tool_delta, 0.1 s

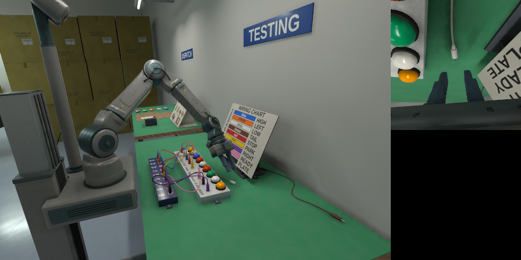R 136 440 864, 35 81 -46, 79 0 61, 27. Base. Camera 514, -2 28 96, 100 6 0

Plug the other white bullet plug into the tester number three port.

R500500508500500500500 B500500500
